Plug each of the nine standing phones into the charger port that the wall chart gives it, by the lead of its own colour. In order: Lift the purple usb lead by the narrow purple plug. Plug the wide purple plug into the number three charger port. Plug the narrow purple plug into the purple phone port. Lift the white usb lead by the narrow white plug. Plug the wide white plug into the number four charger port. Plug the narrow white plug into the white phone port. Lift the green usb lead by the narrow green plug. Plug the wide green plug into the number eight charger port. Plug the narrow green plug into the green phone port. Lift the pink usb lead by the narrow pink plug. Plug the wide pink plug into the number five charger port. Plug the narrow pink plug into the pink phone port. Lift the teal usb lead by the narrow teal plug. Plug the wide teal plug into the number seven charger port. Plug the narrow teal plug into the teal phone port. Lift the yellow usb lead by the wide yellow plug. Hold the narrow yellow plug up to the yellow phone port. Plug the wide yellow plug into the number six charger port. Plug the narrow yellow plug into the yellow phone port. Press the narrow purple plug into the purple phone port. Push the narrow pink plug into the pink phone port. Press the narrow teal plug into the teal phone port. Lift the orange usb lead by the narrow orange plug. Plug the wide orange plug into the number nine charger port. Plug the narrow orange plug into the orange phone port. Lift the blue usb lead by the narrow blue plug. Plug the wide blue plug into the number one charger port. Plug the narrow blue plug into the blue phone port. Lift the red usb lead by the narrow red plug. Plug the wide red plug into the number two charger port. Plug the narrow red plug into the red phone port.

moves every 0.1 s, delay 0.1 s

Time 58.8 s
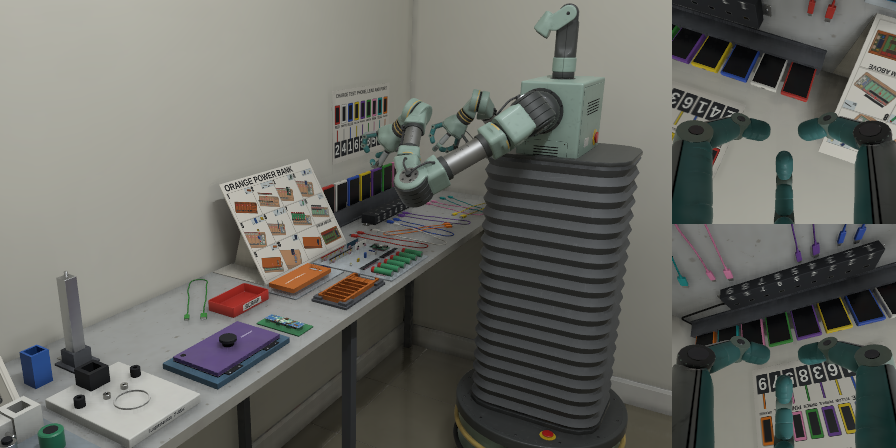C517 R590606841444574537417452471032t500476633i521512633m479512633e667607849 L527601764448567553496560420031t500524632i520489632m480489632e550602676

L508509482493495497500e504508504
L507508484494496498500e505508504
L506505486494496499500e504507504
L506504487495497500500e504506504
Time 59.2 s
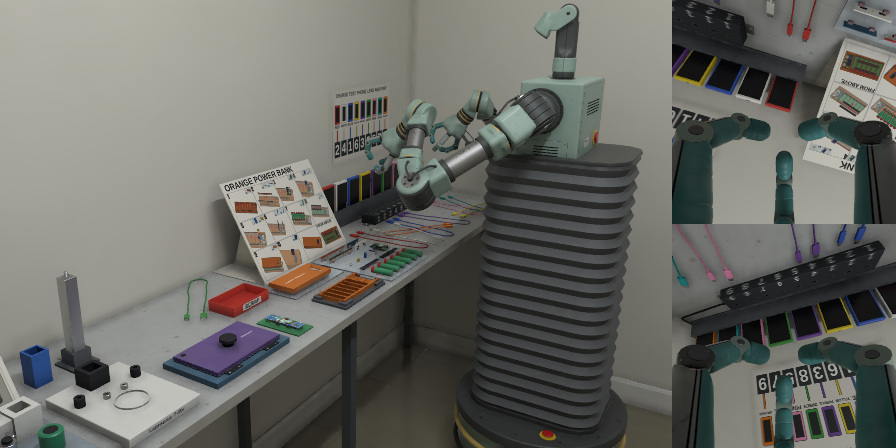C517 R590606842444574537417452471032t500476633i521512633m479512633e667607849 L529604758447572545501554416031t500524632i520489632m480489632e552605677

L505503488495497500500e503506503
L504502490496498500500e503505503
L503501491497498501500e502504503
L503500493498498501500e502504503
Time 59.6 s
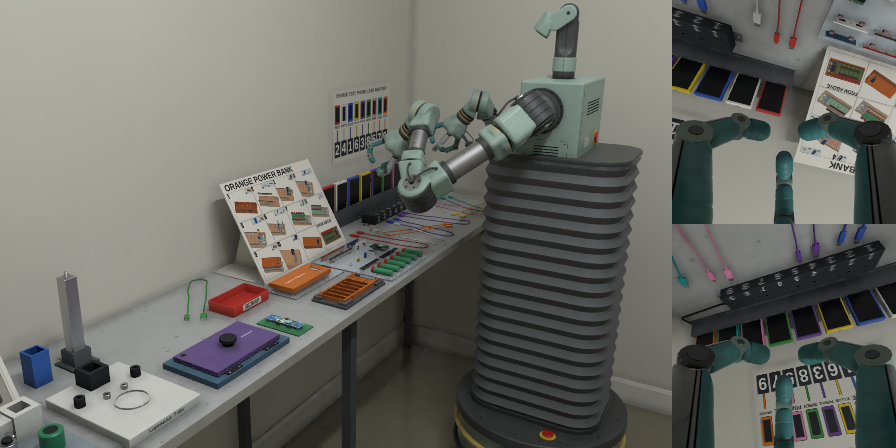C517 R590606842444574537417452471032t500476633i521512633m479512633e667607849 L530606754445574540504549413031t500524632i520489632m480489632e553606678

L503500494e503504504
L502499495498499500500e502503503
hold
hold
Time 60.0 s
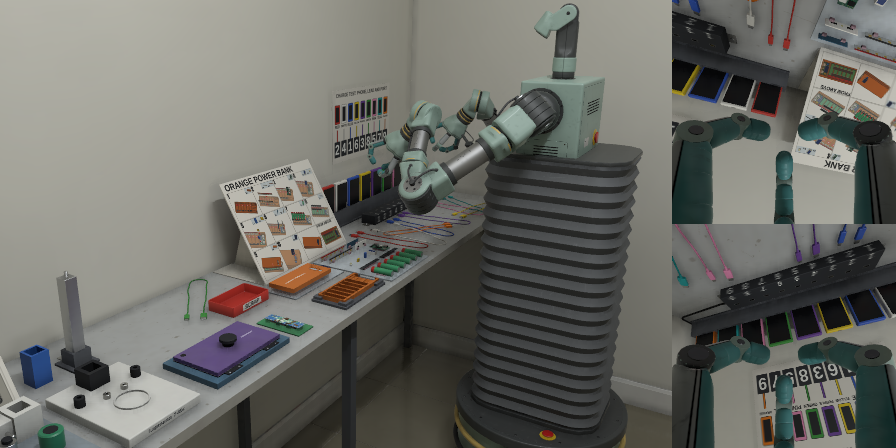C517 R590606842444574537417452471032t500476633i521512633m479512633e667607849 L531606752445574537505548412031t500524632i520489632m480489632e553607678

L501499499
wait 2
Rt500499500i501500500m499500500
Rt500492507i507504507m493504507
Rt500478513i523513515m477513515
Rt500456515i537522515m463522515
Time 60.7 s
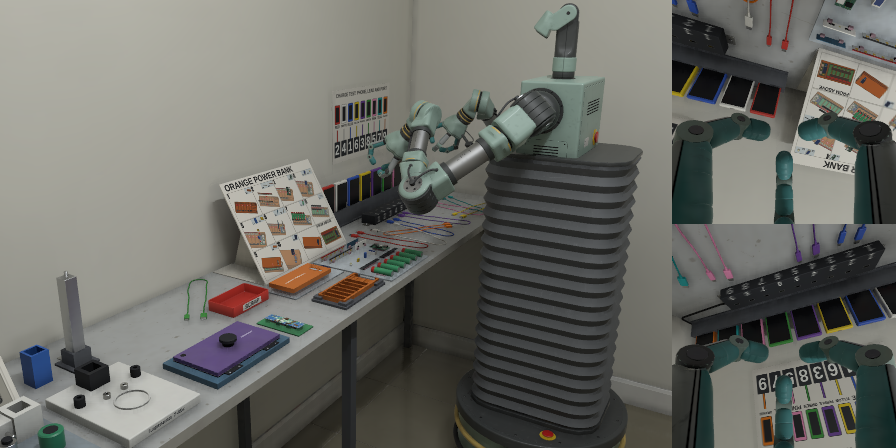C517 R590606841444574537417452471048t500468639i528516640m472516640e667607849 L530606752445575537505547412031t500524632i520489632m480489632e553607678

Rt500452508i542524507m458525507
Rt500468501
Rt500482497i517510497m483510497
hold
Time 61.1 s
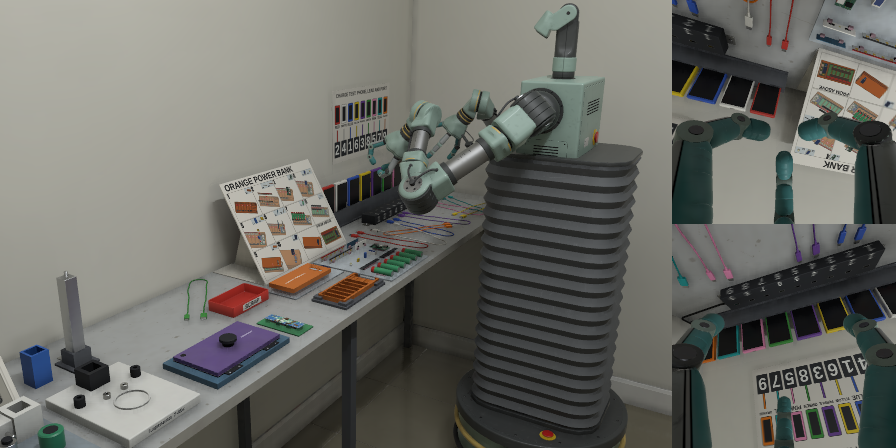C517 R590606841444574537417452471141t500423647i568539647m432540647e667607849 L530606752445575537505547412031t500524632i520489632m480489632e553607678

hold
Rt500498500m499500500
hold
R501499499501498499500t500507500i495497500m505497500 Lt500502500i502498500m498498500
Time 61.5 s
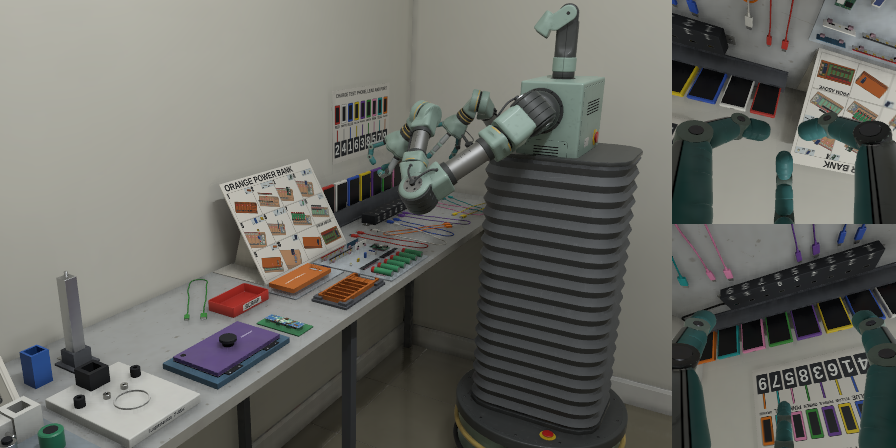C517 R590606841444574537417452471142t500418647i571541646m429541646e667607849 L530606752445575537505547412031t500524632i520489632m480489632e553607678

R500500499505493497500t500513500i489494500m511494500e501498502 L502498500501499500500
R499503499509486494500i489494500m510494500e504498503 L502499501502498500500i502499500m498499500e498497500
R497506499515476491500t500509500i490494500m509494500 L502499503503496499500e497496500
R496508499519469489500t500506500i490494500m510494500 L501499504504494498500e496495500
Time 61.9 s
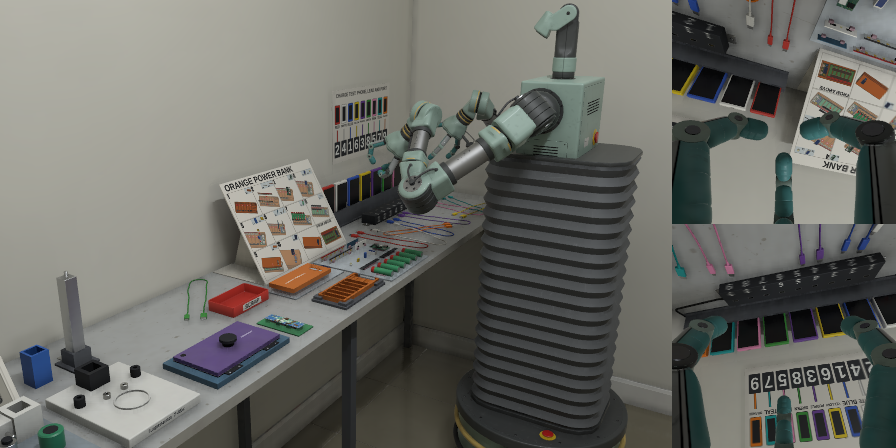C517 R589607841444574536420461454122t500431647i559534647m440535647e668607850 L531606753444574537507549413036t500526632i522487632m478487632e553606677

R495510498522465488500t500505500i490494500m510494500 L502499505505494498500e497496502
R495510498524463487500t500505500i490494500m510495500 L502499505506494498500e498497502
R495511498525463488500t500506500i490494500m510495500 L502500506506494498500e498497502
R495511498525463488500t500507500i490494500m510494500 L502499506506494498500e498497503
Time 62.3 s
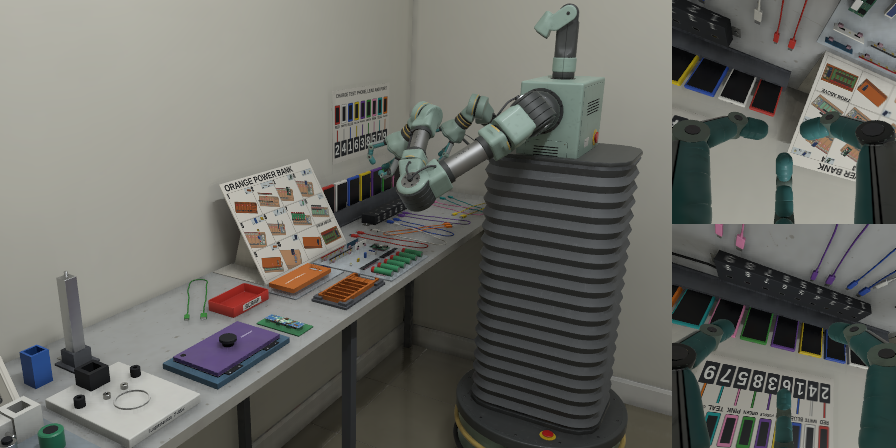C517 R587611841441574531445490417099t500438647i548527647m452528647e670611847 L531607755443573538515554417036t500526632i523487632m477487632e552605678

R495512498525463489500t500508500i490494500m510494500 L502500506506493497500
R495512499525463490500t500509500i490494500m510494500 L502499506506493497500
R495513498526463490500t500509500i490494500m510494500 L502500506506493497500
R495513498526463491500t500509500i489494500m511494500 L502500506506493498500
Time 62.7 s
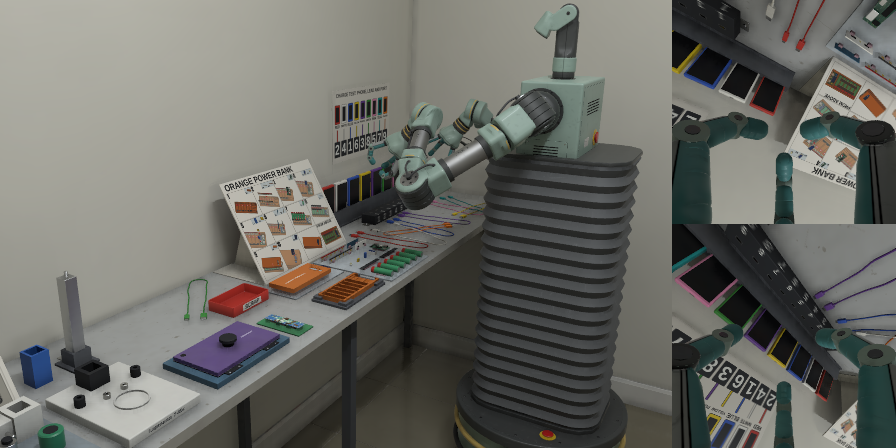C517 R585616840438574526487522403075t500448647i536521647m463521647e674613847 L531607757443573538523559423036t500526632i523487632m477487632e551604679

R495514498526463491500t500510500i489494500m511494500 L502500506507492497500
R495515498526463492500t500512500i489494500m511494500 L502500507507492497500
R494517498526463493500t500512500i489494500m511494500 L502500508508492497500
R494518498527463493500t500513500i491494500m510494500e510500501 L502500508508491497500
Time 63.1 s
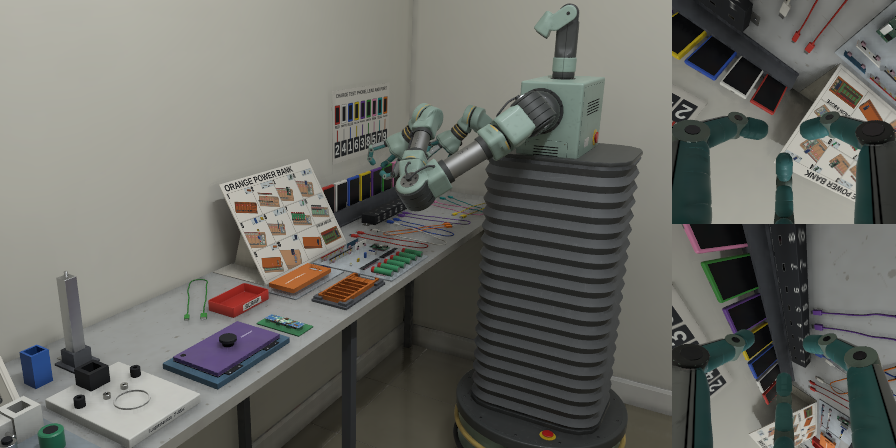C517 R582622840436574521531550419047t500461647i524514647m475514647e678612849 L531608760442572539533564431036t500526632i523487632m477487632e552606682

R493519498527463494500t500513500i495497500m505497500e509500501 L502500509509490496500
R492522498527463495500t500513500i496498500m504497500e508501500 L503500510511489496500
R491529498528464495500t500502499i497498499m503498499 L503502513514486494500
R489538497526466496500t500509496i486492493m514492493 L503502515515484493500
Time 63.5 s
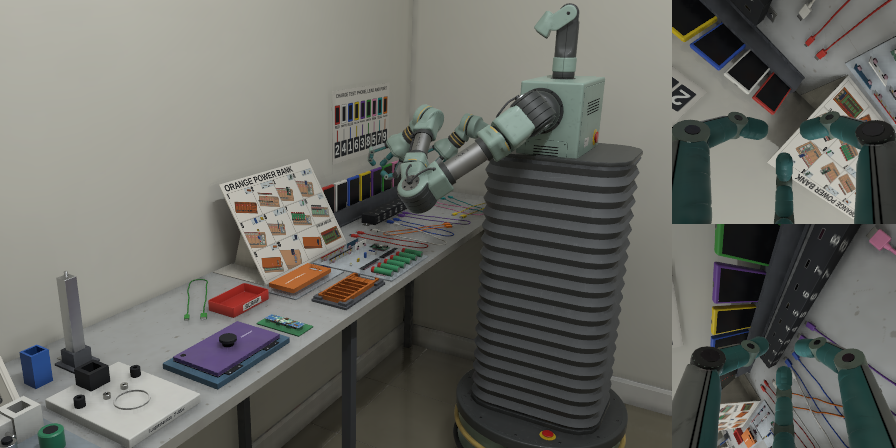C517 R579630839433573515563566460028t500475647i518510647m482510647e681612849 L532608763440570540545570445036t500526632i523487632m477487632e555610686

R487549496519476497500t500505500i499500500m501500500 L503501514514485494500
R485556496510486499500t500510498i491495496m509495496 L503500510510489496500
R488552495504495500500t500516494i484491490m516491490 L502500505506494498500
R492541496t500499501i505503502m495502502e498519482
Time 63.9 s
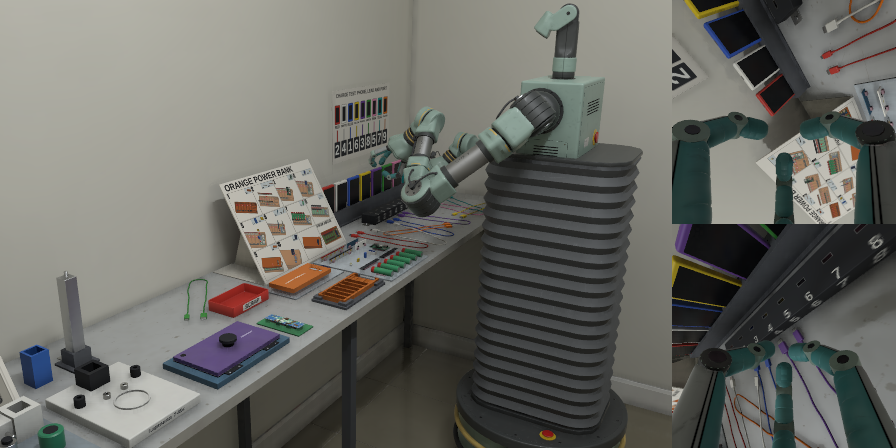C517 R574649838432573512571569487006t500485644i507504642m492505642e682617845 L532609768439568540556573462036t500526632i523487632m477487632e557613691

R496523497
hold
hold
R501499500
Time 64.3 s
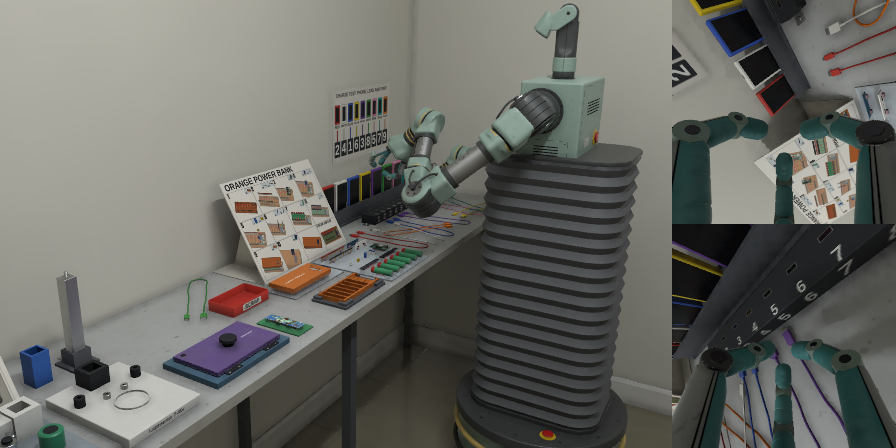C517 R573655838432572513571569487023t500480647i516510646m483509646e682620841 L532609768439568540557573463036t500526632i523487632m477487632e558614691

L501498499
R502496499m500501500
R508484498
R512474497
R511476498
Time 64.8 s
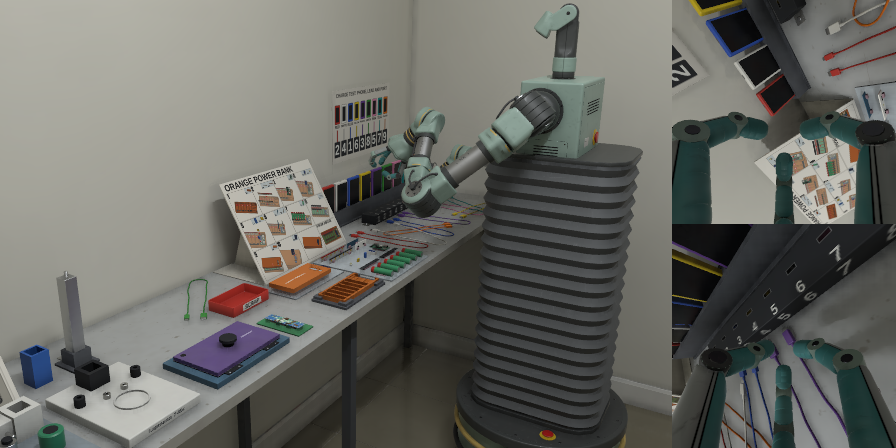C517 R574652838432572513571569487024t500480647i517510647m483510647e683619843 L532609768439568540557573462036t500526632i523487632m477487632e558613691

hold
hold
hold
hold
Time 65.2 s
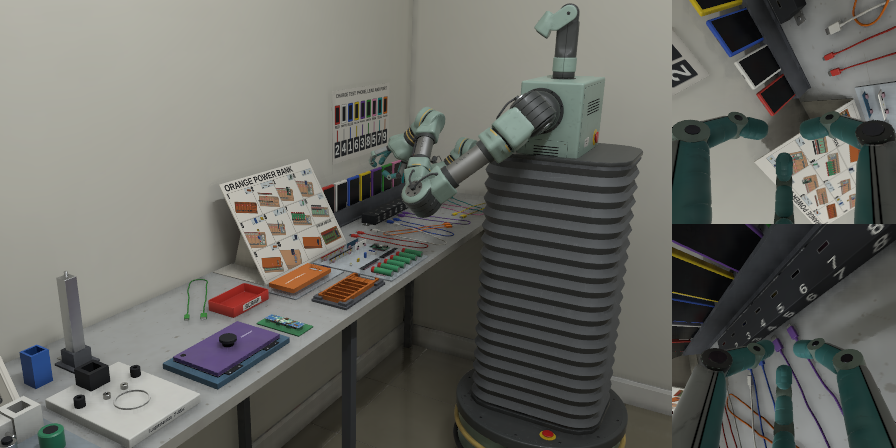C517 R576648837432572513571569487024t500480647i517510647m483510647e684617844 L532609768439568540557573462036t500526632i523487632m477487632e558613691

hold
hold
hold
R500499499
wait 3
R507485498
R512474497
R512474498
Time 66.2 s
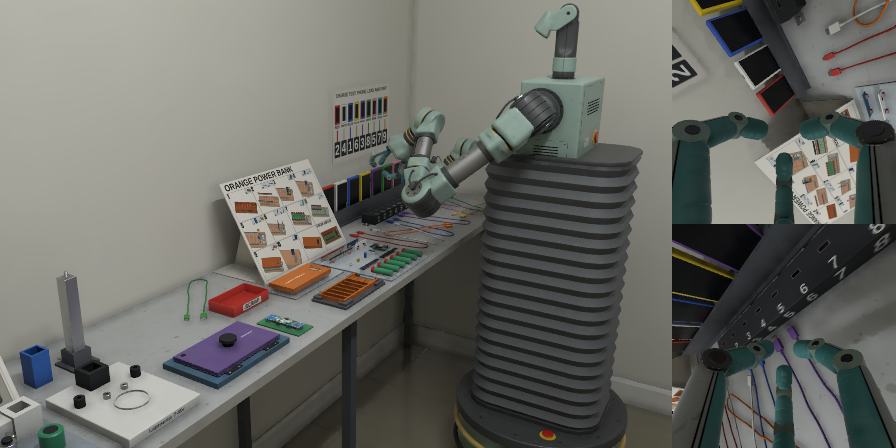C517 R577646837432572513571569487024t500480647i517510647m483510647e685616846 L532609768439568540557573462036t500526632i523487632m477487632e558613691

hold
hold
hold
hold
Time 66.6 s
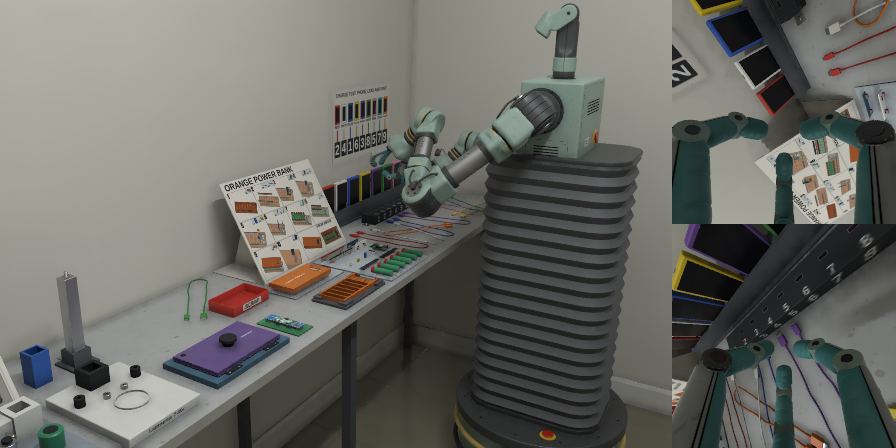C517 R579641837432572513571569487024t500480647i517510647m483510647e685614847 L532609768439568540557573462036t500526632i523487632m477487632e558613691

R493511497499507497500e484512488
R486523495498515493500e469521477
R480532492497520491500e458526468
R480531493498521491500
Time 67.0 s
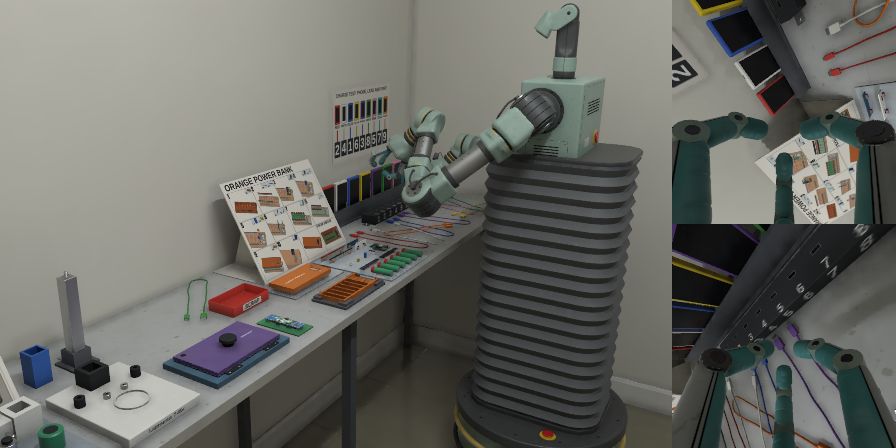C517 R575648836439577520573564476024t500480647i517510647m483510647e677620841 L532609768439568540557573462036t500526632i523487632m477487632e558613691

R486521495499515494500
R494510497
hold
hold
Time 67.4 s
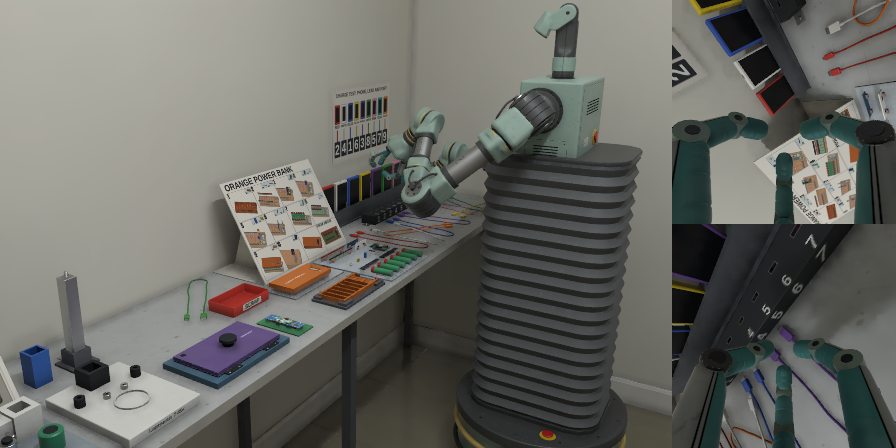C517 R572654835446580527572560465024t500480647i517510647m483510647e670623835 L532609768439568540557573462036t500526632i523487632m477487632e558613691

hold
R490508505
R481516510499500501500
R479521511
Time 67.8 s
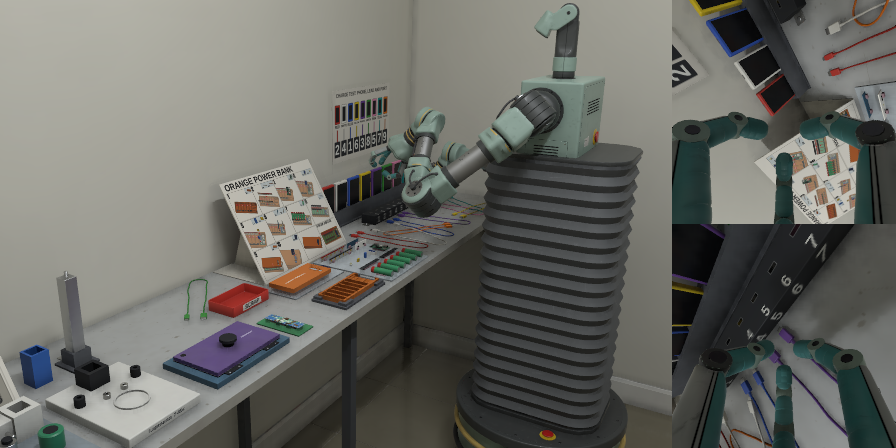C517 R569657837446580526572560465024t500480647i517510647m483510647e668623835 L532609768439568540557573462036t500526632i523487632m477487632e558613691

R485520508
R492517503
R497514501
R500508500
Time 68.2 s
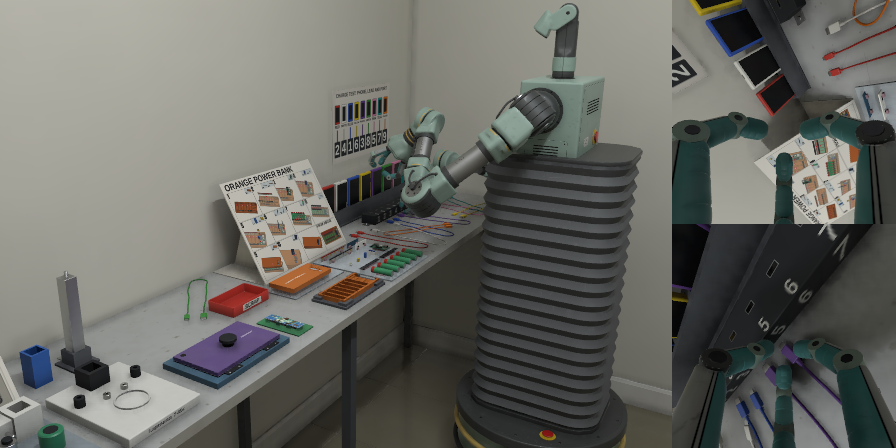C517 R565663839446580526572560465023t500480647i517510646m483510646e666624834 L532609768439568540557573462036t500526632i523487632m477487632e558613691

R501504500
hold
hold
R501501500i501503501m499503501
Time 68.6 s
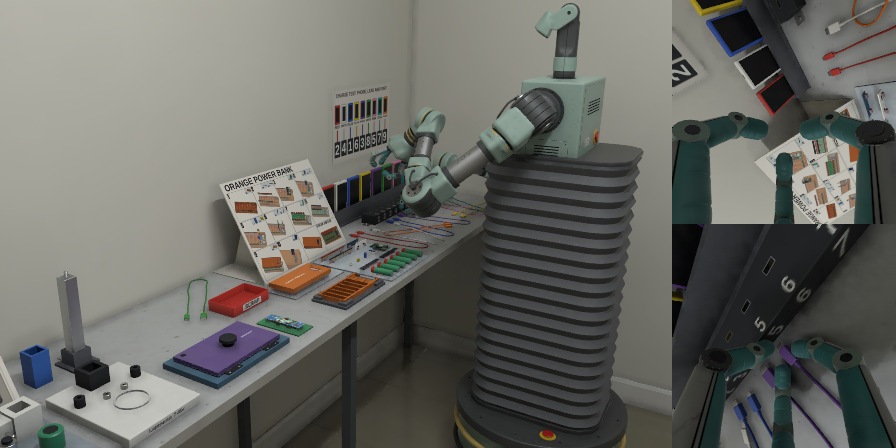C517 R565664839445580526571561465022t500480647i517508646m483508646e666624834 L532609768439568540557573462036t500526632i523487632m477487632e558613691

R501500500t500504500i498501501m503501501
Rt500505500i497500501m503500501
Rt500505500m504500501
Rt500505500i496499501m504499501
Rt500505500i496499500m504499500
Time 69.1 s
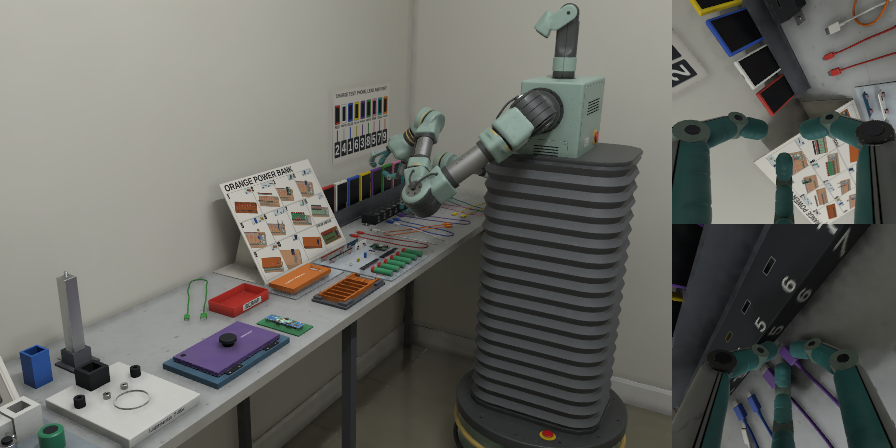C517 R565664839445580526571560465015t500485647i514507646m486507646e666624834 L532609768439568540557573462036t500526632i523487632m477487632e558613691

Rt500505500i495499500m505499500
Rt500505500i500502500m500501500
Rt500505500
Rt500505500
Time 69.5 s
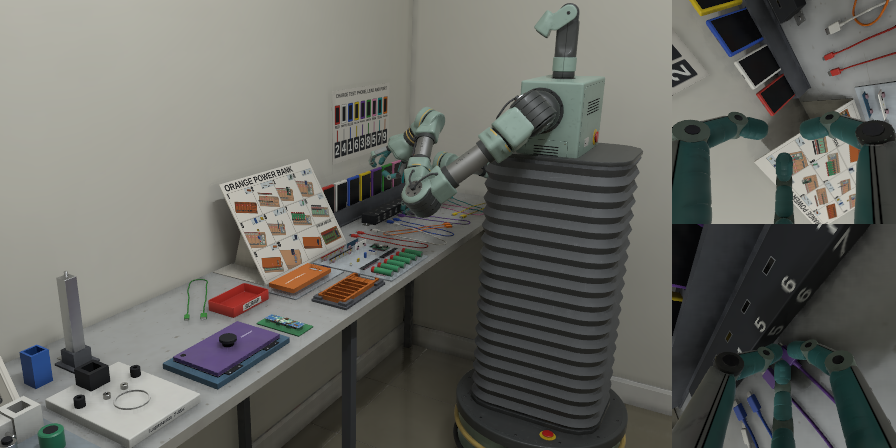C517 R565664839445580526571560465009t500491647i513505647m487505647e666624834 L532609768439568540557573462036t500526632i523487632m477487632e558613691

Rt500501499i497500499m503500499
R502499500t500503497i493498497m508498497
Rt500505496i489495495m512495495
Rt500506496i488495494m513495494
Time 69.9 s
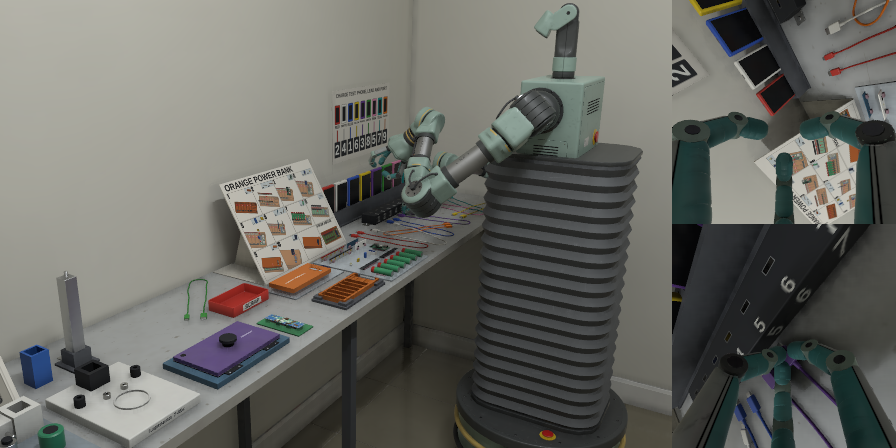C517 R565664839445580526572560465004t500495644i512505646m488504646e666624834 L532609768439568540557573462036t500526632i523487632m477487632e558613691

hold
hold
hold
hold
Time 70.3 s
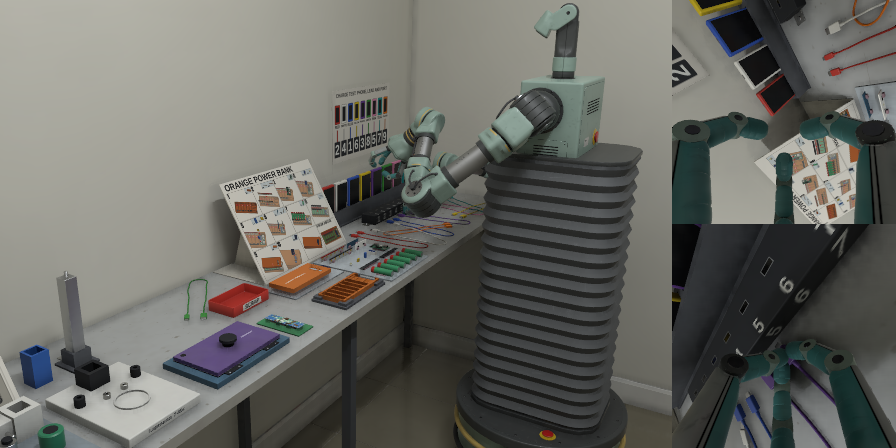C517 R565664839446580526572560465002t500497644i512504646m489504646e666624834 L532609768439568540557573462036t500526632i523487632m477487632e558613691

hold
R504495498
R509492496
R514493493
R517497491
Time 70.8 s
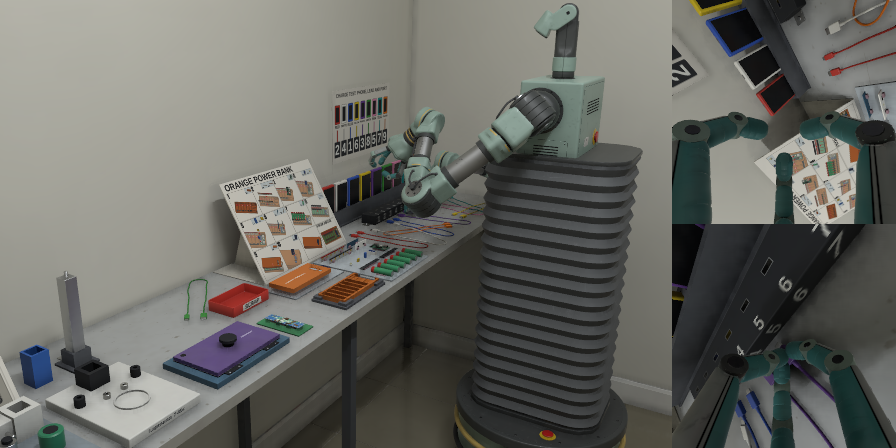C517 R567663838445580526572560465002t500497644i512504646m489504646e668624834 L532609768439568540557573462036t500526632i523487632m477487632e558613691

R519500490
R518502491t500503499m511496494e514506498
R513501494t500498500i492499496m507499496e510505498
Rt500490502i500503499m500503499e504503498
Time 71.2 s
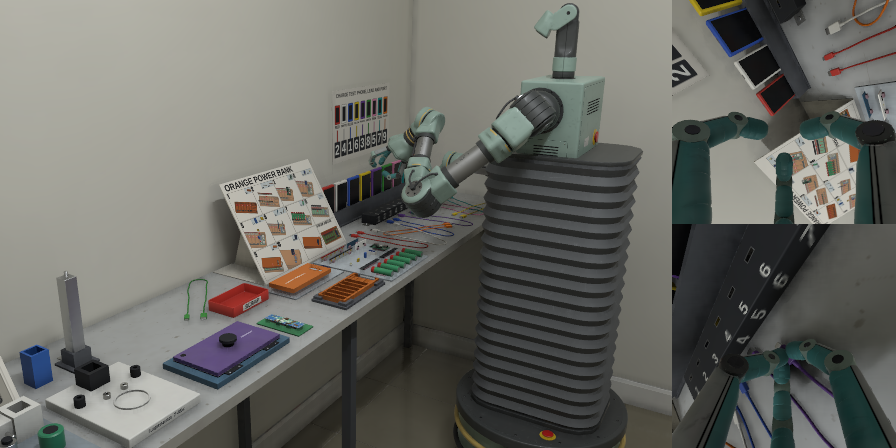C517 R573663835445580526572560465003t500496644i512504646m489504646e674626834 L532609768439568540557573462036t500526632i523487632m477487632e558613691

Rt500484503i505506501m495506501
Ri505507501m494506501
Ri505506501m494505501
Rt500497500i503502500m497502500
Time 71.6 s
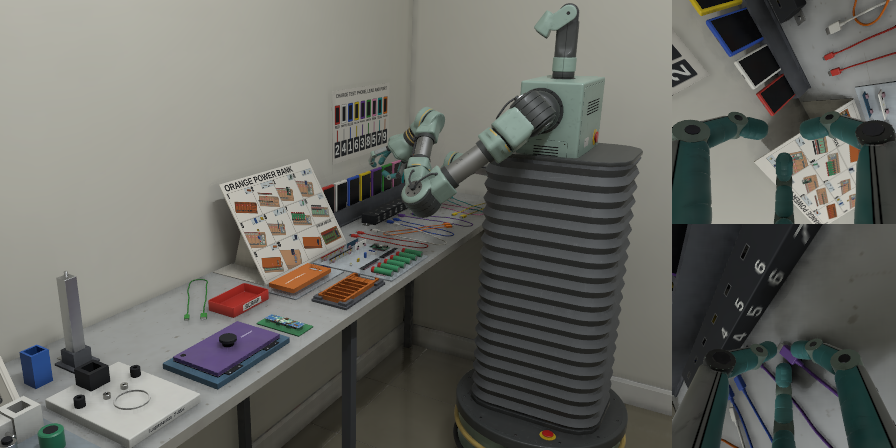C517 R573663835445580526572560465022t500481647i516510646m483509647e674626834 L532609768439568540557573462036t500526632i523487632m477487632e558613691

Ri501500500
hold
hold
R501493500
R501486500
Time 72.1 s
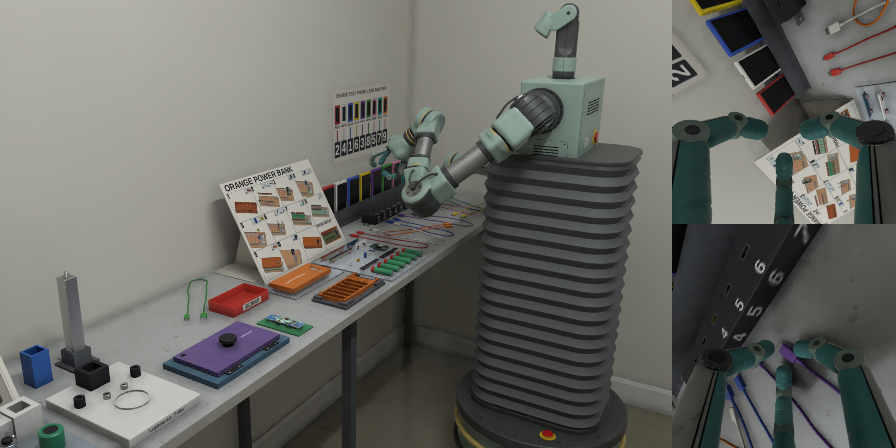C517 R573663835445580526572560465024t500480646i517510646m482510647e674626834 L532609768439568540557573462036t500526632i523487632m477487632e558613691

R500476500496504497500
R500471500490509494500
R499473501484516489500
R499480501480521485500
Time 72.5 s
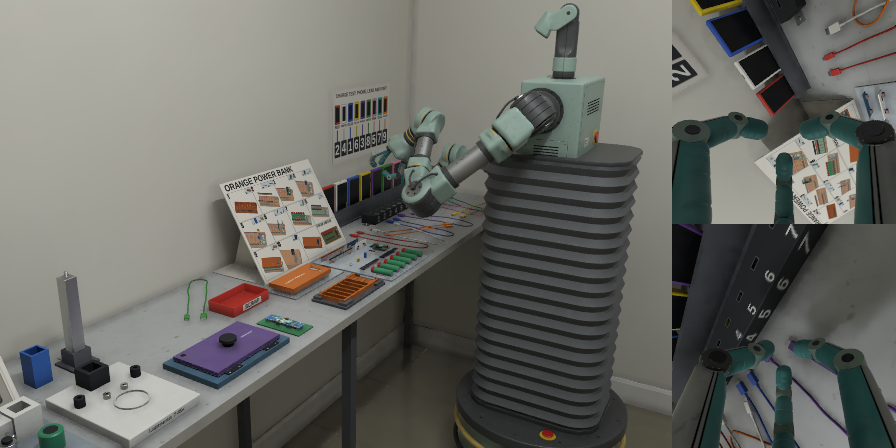C517 R573655835453585522571552453024t500480646i517510646m482510647e668623835 L532609768439568540557573462036t500526632i523487632m477487632e558613691

R498487502479525482500
R498491502480527480500
R498493502482529479500
R498494501484529479500
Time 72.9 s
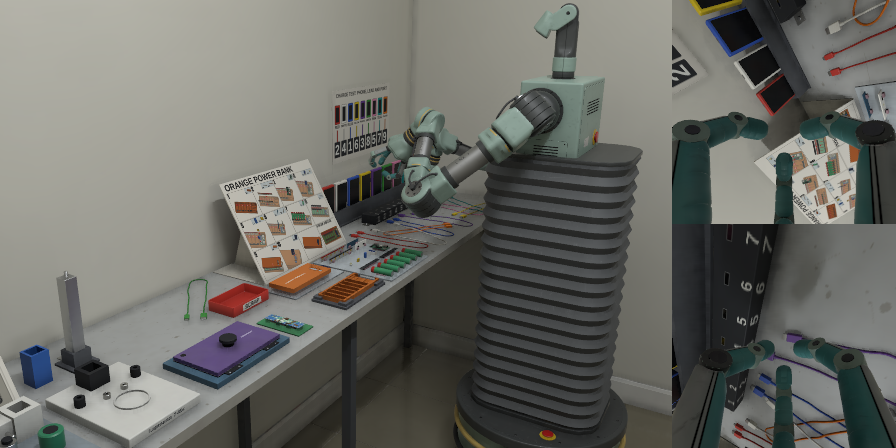C517 R573652836479597510559521422024t500480647i517510646m482510647e653617835 L532609768439568540557573462036t500526632i523487632m477487632e558613691

R499495501487525482500
R499496501491519486500
R500497500495511491500
R501498500
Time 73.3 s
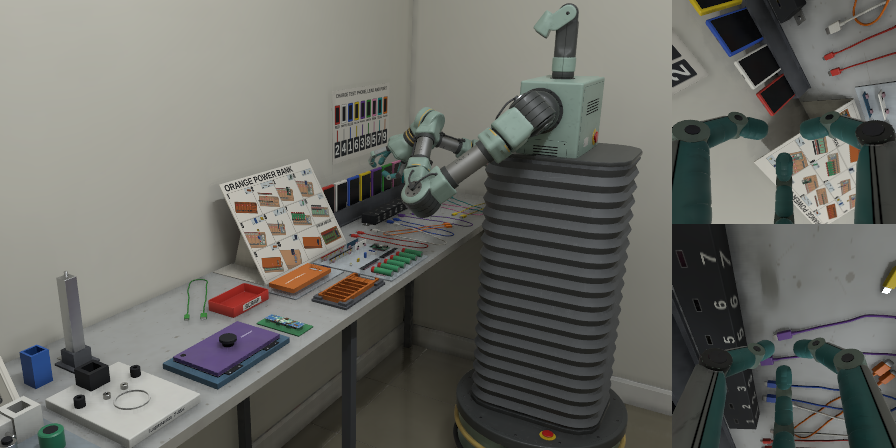C517 R573651836499600501539501408024t500480647i517510646m482510647e643609836 L532609768439568540557573462036t500526632i523487632m477487632e558613691

hold
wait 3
Rt500497501i503502501m498502501
Rt500482505i515509505m485509505
Rt500461505i534520505m466520505
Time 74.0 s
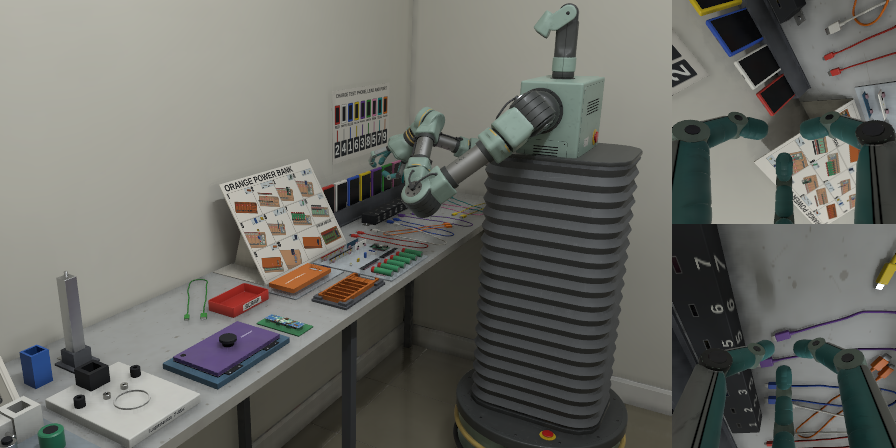C517 R573651836500600500538500408027t500479647i519511647m481511647e642608836 L532609768439568540557573462036t500526632i523487632m477487632e558613691

Rt500449501i546527501m454527501
Rt500455496i541524496m459523496
Rm475514494
Rt500488496i511506496
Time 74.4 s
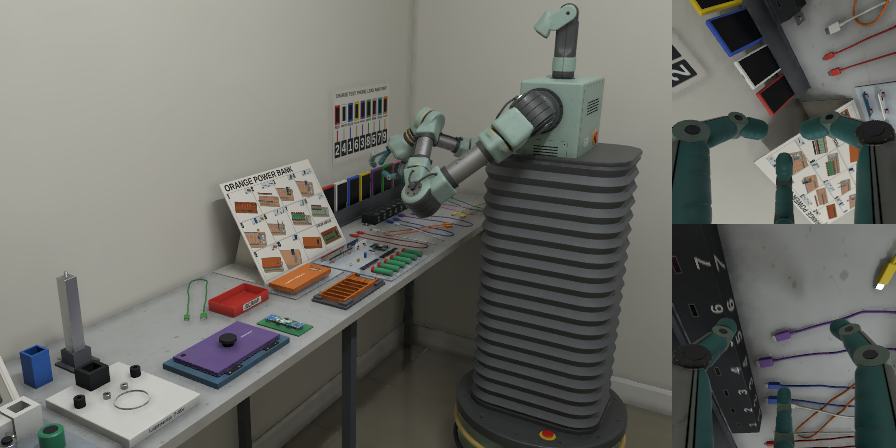C517 R573651836500600500538500408133t500425649i564537650m436537650e642608836 L532609768439568540557573462036t500526632i523487632m477487632e558613691

hold
hold
hold
R502508499502500505500t500513500i493496500m507496500e507515492
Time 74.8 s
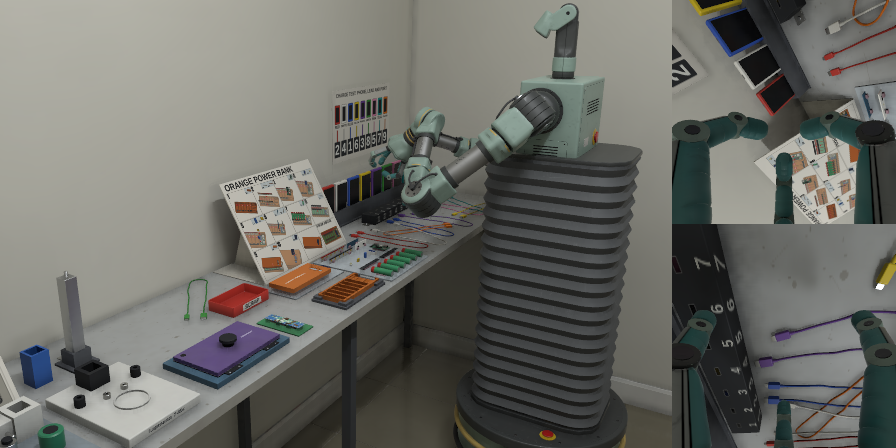C517 R573651836500600500538500408142t500418647i571541647m430541647e642608836 L532609768439568540557573462036t500526632i523487632m477487632e558613691

R502517498504500510500i490494500m510494500
R502516498504501509500t500512500m510495500
R502507499t500507499i492495499m509495499
R501500500t500505499i491495499m509495499
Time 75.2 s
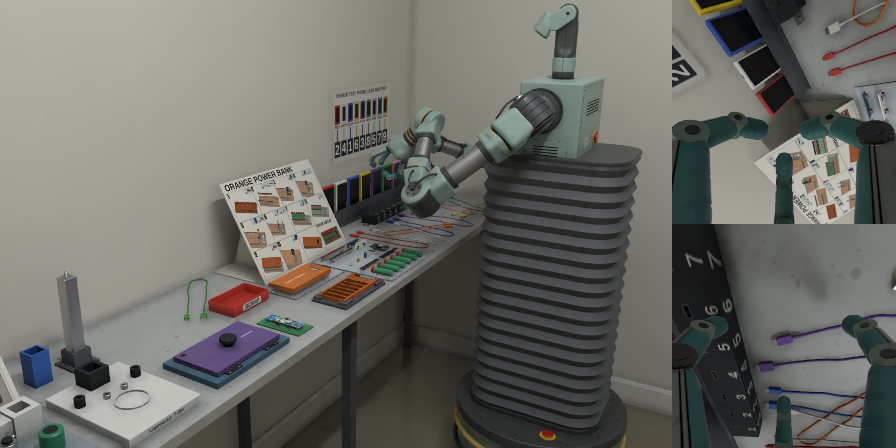C517 R573656836491600504538507408123t500431647i561535647m440535647e647615833 L532609768439568540557573462036t500526632i523487632m477487632e558614691

Rt500505500i491495500m509494500
Rt500505500i490495500m510494500
Rt500507500i490494500m511494500
Rt500507500i490494500m510494500
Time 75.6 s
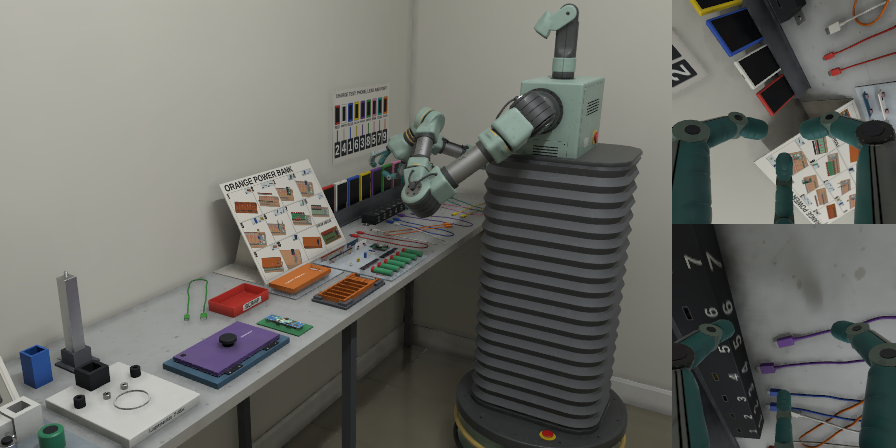C517 R573656836491599504537507408102t500438647i550529647m451528647e647615833 L532609768439568540557573462036t500526632i523487632m477487632e558614691

Rt500508500i490494500m510494499
Rt500508500i490494496m510494494
Rt500508500i490494492m510494491
Rt500508500i490494489m512493487
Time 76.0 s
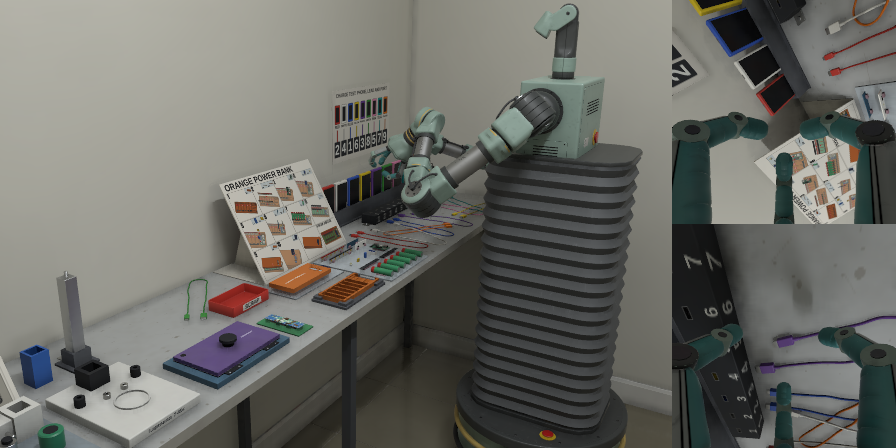C517 R573656836491599504537507408076t500448646i538522645m464521644e647615833 L532609768439568540557573462036t500526632i523487632m477487632e558614691

Rt500512495i489494489m510494491
Rt500512492i490494493m510494495
Rt500512489i490495496m509495498
Rt500512490i494497499m505497499
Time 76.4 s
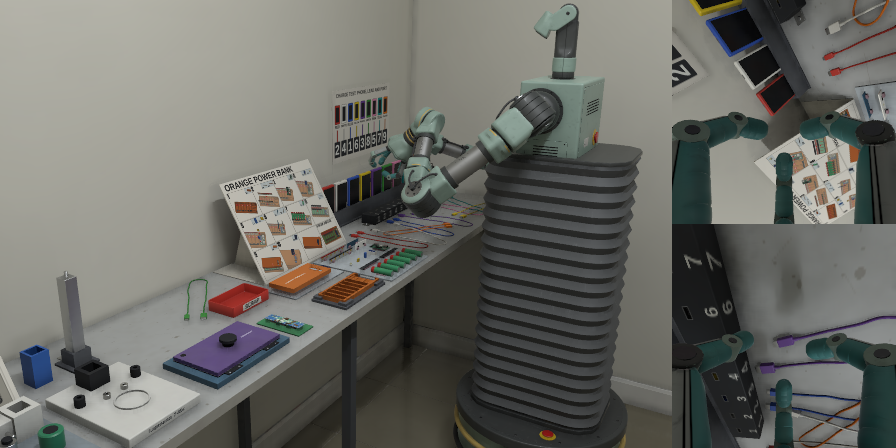C517 R573656836491599504537507408047t500461641i525514633m476514633e647615833 L532609768439568540557573462036t500526632i523487632m477487632e558614691

Rt500510494i495497500m504498500
Rt500508497i497498500m502499500
Rt500505499
Rt500504500
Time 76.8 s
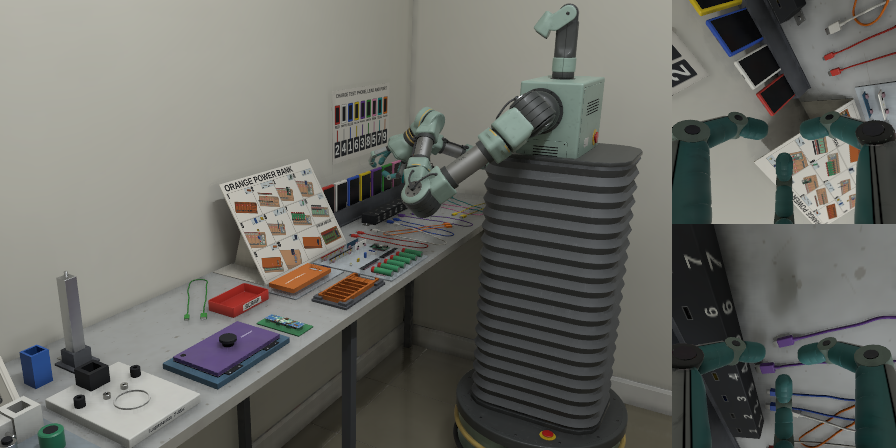C517 R573656836491599504537507408031t500473633i519511633m481511633e647615833 L532609768439568540557573462036t500526632i523487632m477487632e558614691

Rt500504500
Rt500504500
hold
Rt500501500
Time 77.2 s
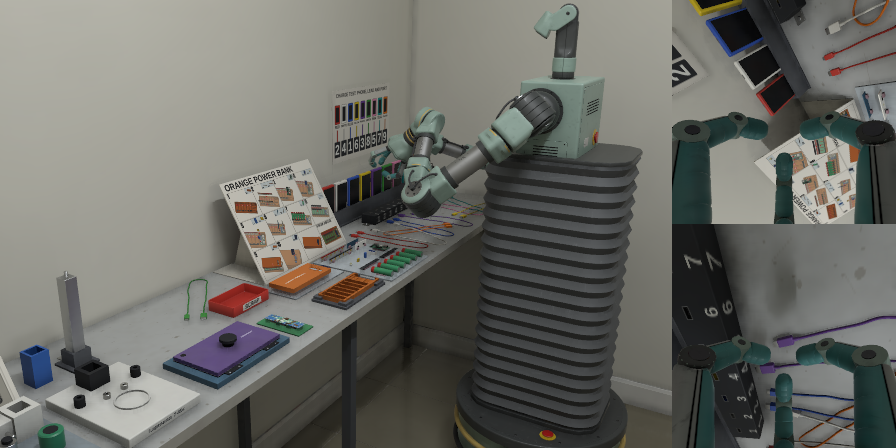C517 R573656836491599504537507408027t500478633i519511633m481511633e647615833 L532609768439568540557573462036t500526632i523487632m477487632e558614691

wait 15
R500510501499495496500
R500521502497491493500
R499527502497490492500
R500525502498493495500
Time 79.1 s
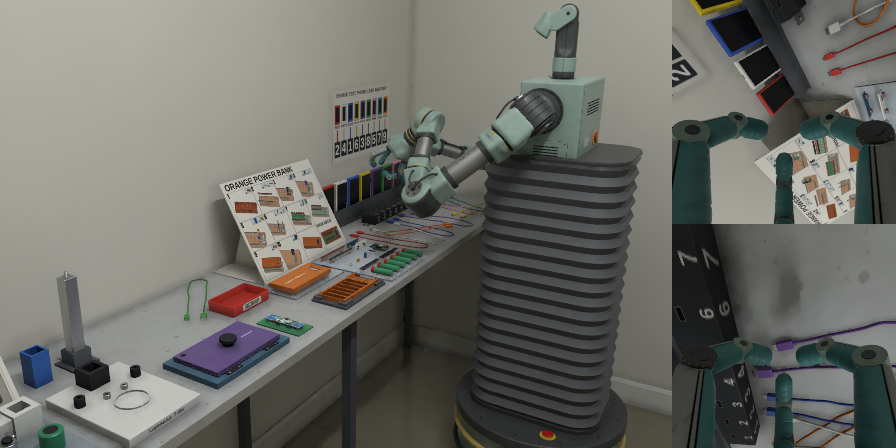C517 R573661836496600502544503410027t500479633i519511633m481511633e644615831 L532609768439568540557573462036t500526632i523487632m477487632e558614691

R501519500
R502514500500499499500
R502507499
hold
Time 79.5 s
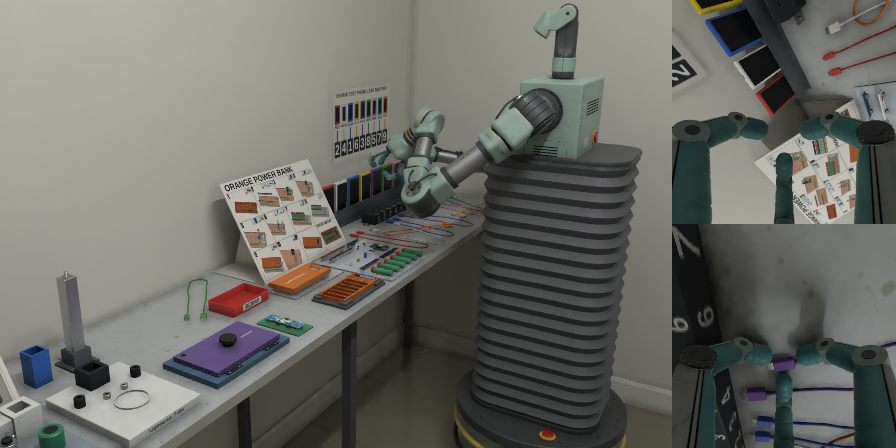C517 R573668837500600500548500412027t500479633i519511633m481511633e643616829 L532609768439568540557573462036t500526632i523487632m477487632e558614691

hold
Rt500504500i496498500m504498500
Rt500505500
Ri496498500m504498500
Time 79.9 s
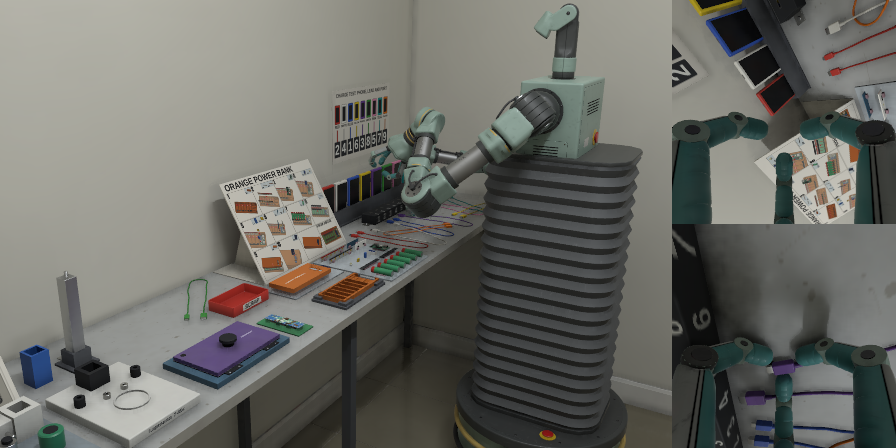C517 R573668837500600500548500412022t500481633i516510632m484509632e643616829 L532609768439568540557573462036t500526632i523487632m477487632e558614691

Rt500504500i496498500m504498500
Rt500503500i496498500m504498500
Rt500504500i496498500m500500501
Rt500500499i498499499m502499499
